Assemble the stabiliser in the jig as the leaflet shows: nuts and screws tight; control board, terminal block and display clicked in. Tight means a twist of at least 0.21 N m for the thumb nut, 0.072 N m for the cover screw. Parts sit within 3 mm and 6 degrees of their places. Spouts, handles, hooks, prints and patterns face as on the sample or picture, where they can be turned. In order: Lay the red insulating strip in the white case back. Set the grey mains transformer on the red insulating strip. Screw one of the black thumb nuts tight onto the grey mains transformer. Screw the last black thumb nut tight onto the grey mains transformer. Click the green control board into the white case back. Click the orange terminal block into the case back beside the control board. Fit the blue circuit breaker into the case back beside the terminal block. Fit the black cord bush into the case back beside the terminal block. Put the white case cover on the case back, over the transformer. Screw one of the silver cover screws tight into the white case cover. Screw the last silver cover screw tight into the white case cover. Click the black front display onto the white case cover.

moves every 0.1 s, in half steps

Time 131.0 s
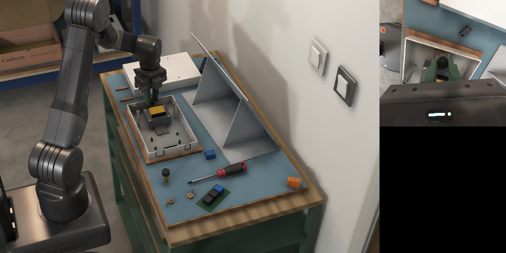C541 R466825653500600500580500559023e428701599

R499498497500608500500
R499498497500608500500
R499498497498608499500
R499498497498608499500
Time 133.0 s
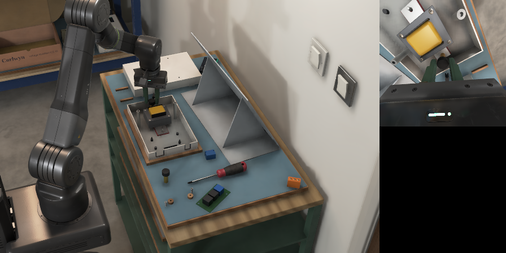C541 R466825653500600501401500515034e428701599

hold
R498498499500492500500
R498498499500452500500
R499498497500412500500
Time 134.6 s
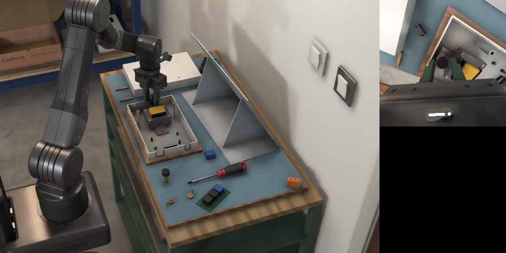C541 R466825653500600499586500448034e429701599

R499498497500392500500
R499498497500392500500
R498498499500392500500
R501498498500392500466
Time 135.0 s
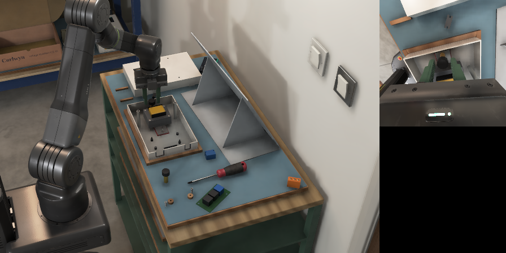C541 R466825653500600499596500528034e428701599

R499498497500390500500
R499498497500398500500
R499498497500438500500
hold
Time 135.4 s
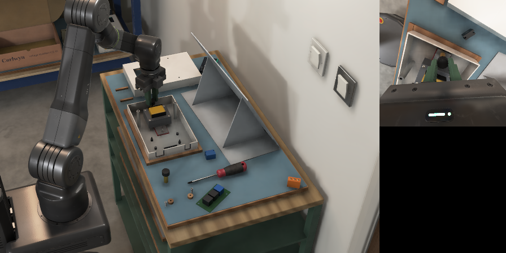C541 R467825653501600499564500577022e428701599

hold
R498500499500500500500
hold
hold
R499500497500546500500
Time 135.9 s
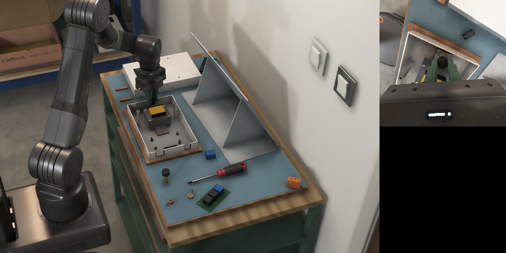C541 R467825653501600499567500574020e428701599

R499500497500592500500
R499500497500608500500
R499500497501608498500
R499500497501608498500
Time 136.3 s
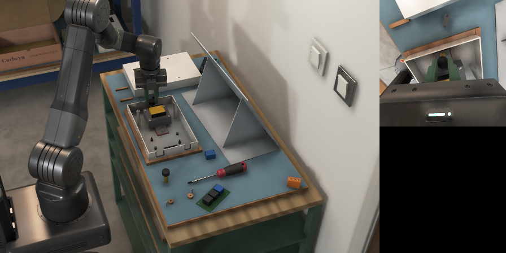C541 R466825652500600499600500502020e429701599

R501500498501610498500
R501500498501610498500
R501500498501608498500
R501498498501608498500
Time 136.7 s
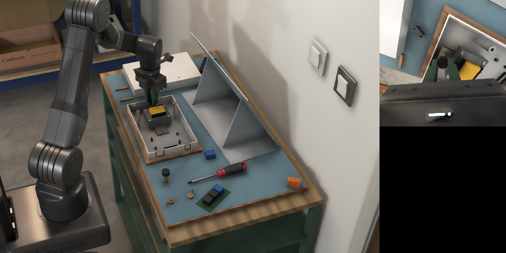C541 R466825652499600500575500434020e429701599

R501498498498608499500
R501498498498608499500
R501498498499608497500
R501498498498608499500
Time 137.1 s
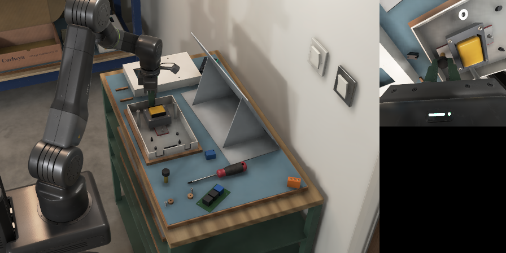C541 R466825653499600500492500400020e429701599

R501498498498608499500
R501498498498610499500
R501498498498610499500
R499498497500610500500
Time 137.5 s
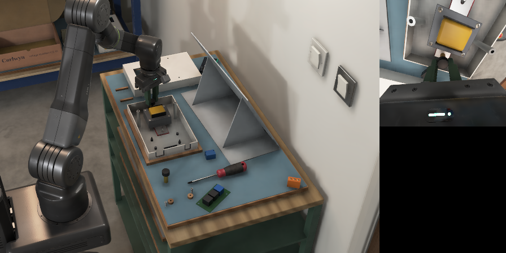C541 R466825653500600500422500438023e429701599

R499498497500612500500
R499498497500614500500
R499500497500606500500
R499500497500566500500
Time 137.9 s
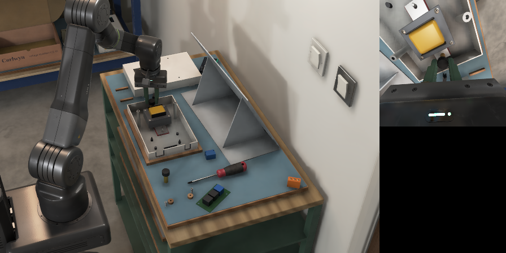C541 R466825653500600501400500509023e429701599

R501500498500526500500
hold
hold
R501500498500504500510
hold
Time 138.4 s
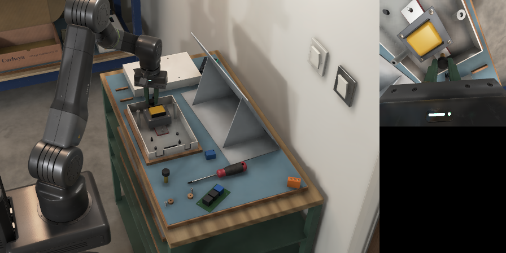C541 R466825653500600500401500514021e429701599

hold
hold
hold
R498498499
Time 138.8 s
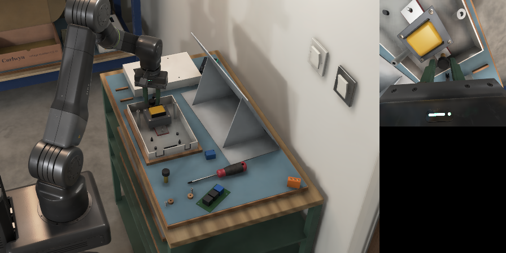C541 R467825653500600500401500515031e429701599

R498494499
R498478496
R500458490501494498500
R504444473501472498500
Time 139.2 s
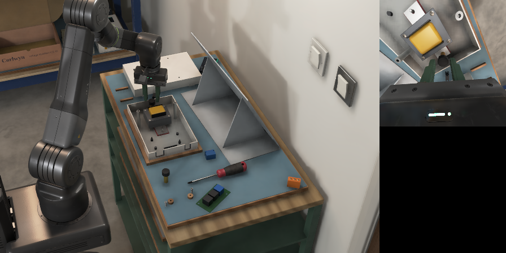C541 R467821652500600501401500513031e428699596

R507440451500450500506
R512462430499430502500
R512488416499416502500
R514498413500412500500
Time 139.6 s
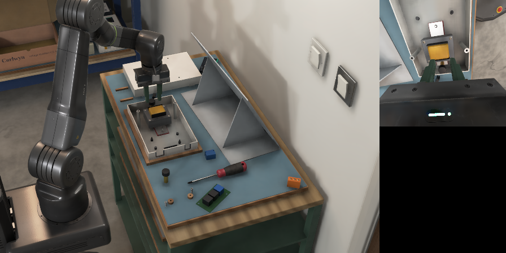C541 R469813640500600500404500472031e427691584

R514498413500410500500
R513498411500410500500
R514500413500410500500
R514500413500410500500
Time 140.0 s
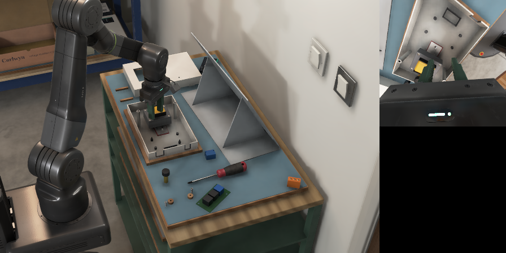C541 R472813619499600501451500413037e427687573

R514498413500410500500
R513498411498410499500
R514500413498410499500
R514500413498410499500
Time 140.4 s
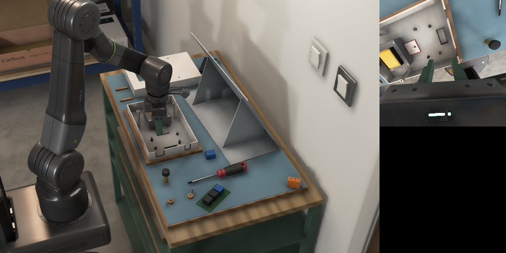C541 R475813599499600500518500402037e426684564

R514498413500410500500
R513498414500410500500
R513500414498410499500
R513500414498410499500
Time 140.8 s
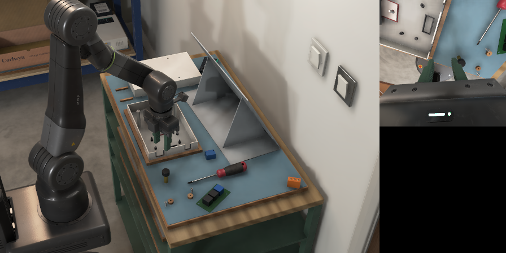C541 R478812583500600500571501429037e426682555

R514502417498414499500
R510516439498436499500
R505530465498462499500
R503530485497482501500
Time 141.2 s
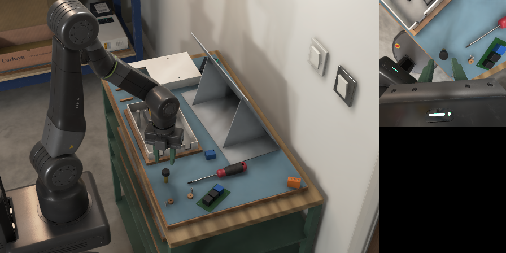C541 R481815567500600500597500477037e429682552

R501520496
R500510500500500500500
R500504500
hold
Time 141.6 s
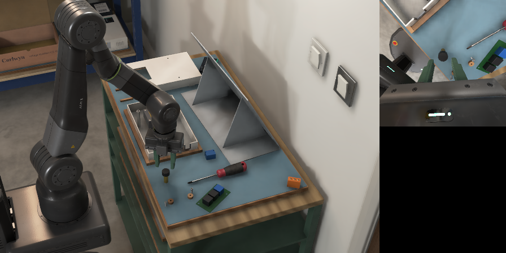C541 R481819566500600499598500482037e432683554

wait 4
R499500502
hold
hold
hold
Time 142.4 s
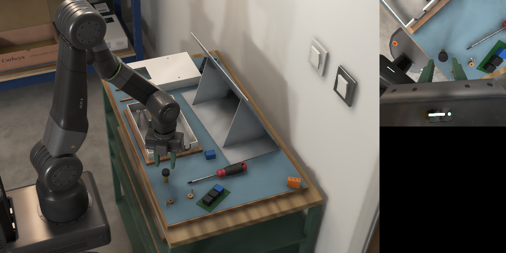C541 R481819566500600499598500482037e432683554

R500502500500488500500
R500504500500476500500
R500504500503468499500
R500510500503464499500
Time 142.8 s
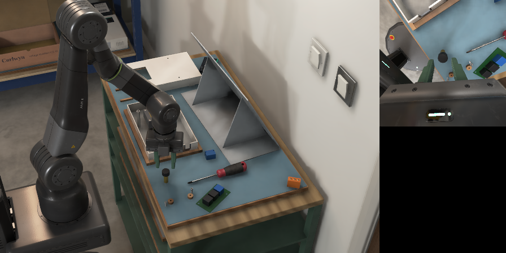C541 R481820567500600500600500497037e433683555

R498524499500476500500
R498534499
R500530500500498500500
R500518500500500500495
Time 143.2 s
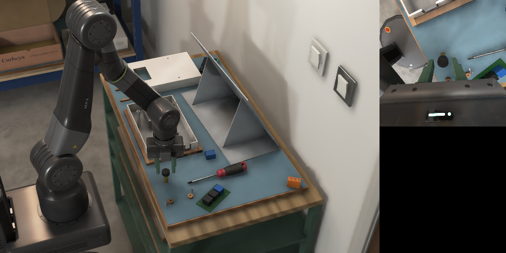C541 R481826567500600500600500509037e438686558

R498508499
R498502499500500500495
hold
R500498500501500498495
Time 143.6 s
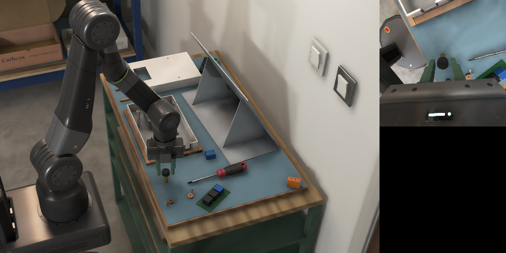C541 R481827566500600500600500508032e440686559

hold
R498500499500500500495
hold
hold
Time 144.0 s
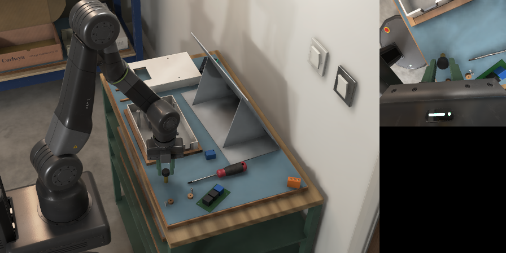C541 R481828566500600500600500508027e440686559

R500498500500500500495
hold
R498498499500500500495
hold
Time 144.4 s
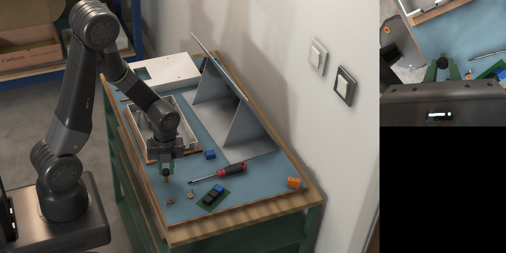C541 R481827566500600500600500508023e439686559

R498500499500500500495
hold
R500500500500500500504
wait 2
R498498499
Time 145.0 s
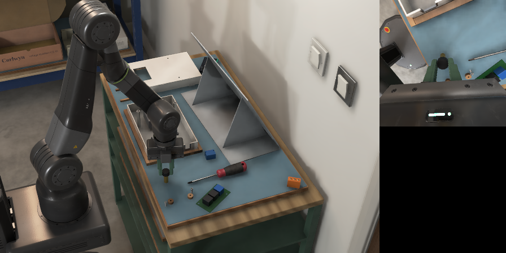C541 R481827567500600500600500508023e440686559

R498494499
R498476499
R499456504500494500500
R496440527500470500500
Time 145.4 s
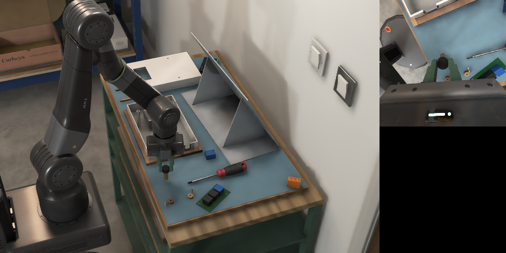C541 R481822567500600500599500510023e435684556

R495436550500444500500
R494460569500422500500
R493488580502410501500
R494500583502406501500
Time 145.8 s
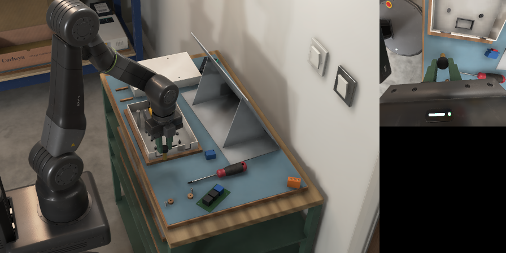C541 R480814581500600500579500561023e428683557

R492500582502406501500
R491500584502404501500
R493500585502404501500
R494498583503406499500
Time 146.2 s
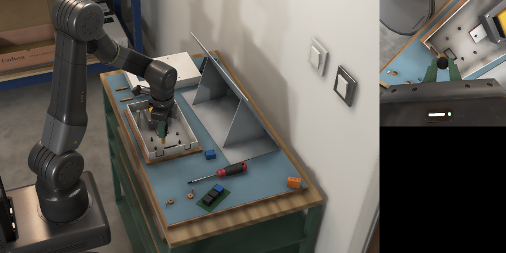C541 R478814600499600500517500599023e429685566

R492498582501406498500
R492500582500404500500
R493502580502408501500
R494516561502428501500
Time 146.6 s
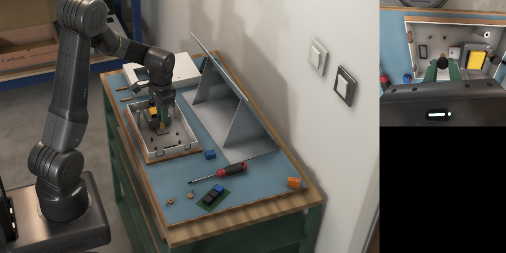C541 R477814617500600499454501589023e430688576

R495528538502452501500
R499526519502476501500
R501518503
R499512497501500498500
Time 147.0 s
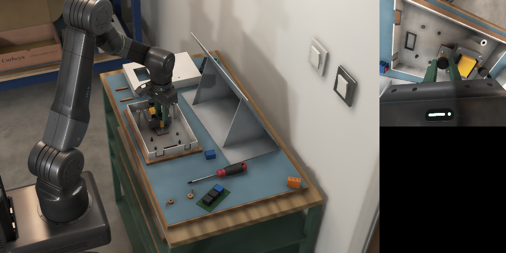C541 R476820625499600500429499571023e432692582

hold
hold
hold
R499500497
hold
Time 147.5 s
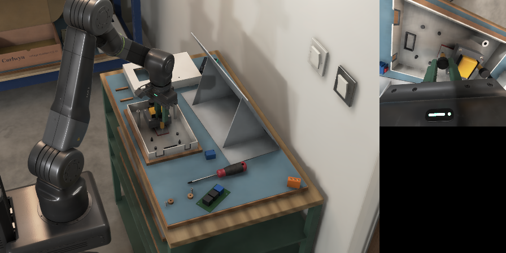C541 R477820625500600500429500571023e432692582

R499504497
R499508497
R499510497
R499508497
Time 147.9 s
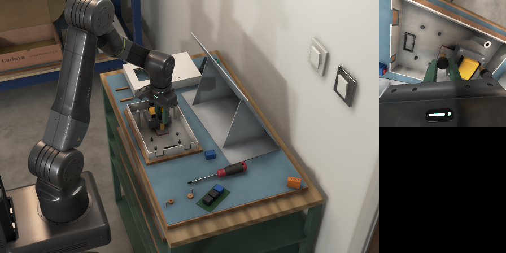C541 R477822624500600500429500571023e433693583

hold
R498500499
hold
hold
R501506498
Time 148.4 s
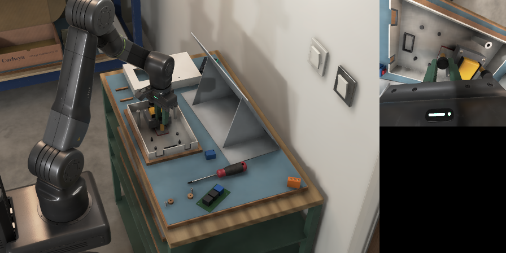C541 R476823624500600500429500571023e433693584

R501512498500508500500
R499510497500546500500
R498502499500586500500
R498502499500606500500
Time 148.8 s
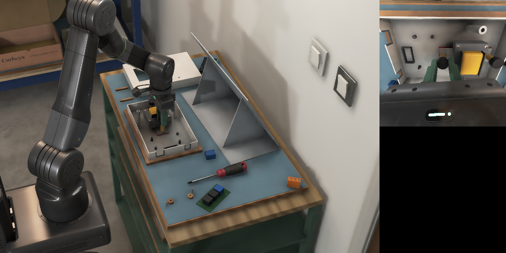C541 R477824624500600500467500594023e434694585

R498502499500610500500
R499502497500608500500
R499502497500608500500
R499502497500610500500
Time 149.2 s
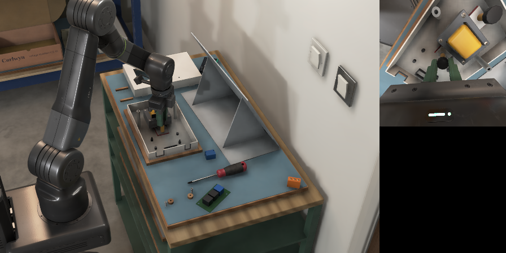C541 R477824624500600500547500588023e434694585

R498502499500610500500
R498502499500610500500
R499502497500610500500
R499502497500608500500
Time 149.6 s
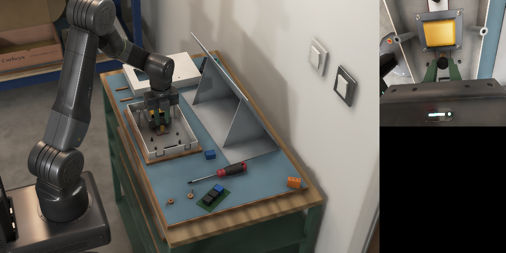C541 R477825624500600501597500524023e434694585

R499502497500608500500
R498502499500610500500
R498502499500610500500
R498502499500610500500
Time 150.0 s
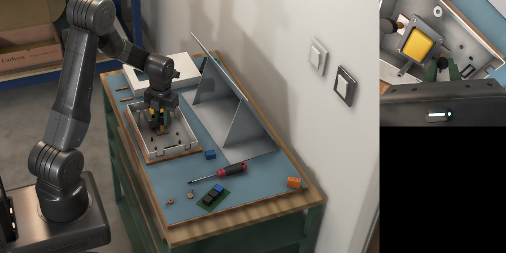C541 R477825624500600500583500444023e434694585

R499502497500610500500
R499502497500608500500
R499502497500608500500
R498502499500610500500
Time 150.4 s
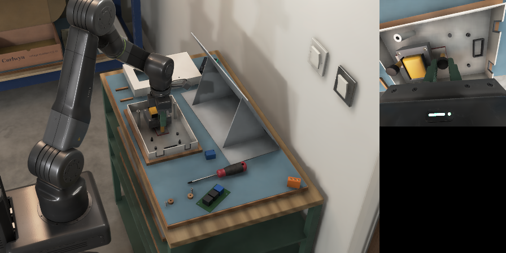C541 R477825624500600500525500403023e434694585

R498502499500610500500
R498502499500610500500
R498502499500610500500
R499502497500608500500
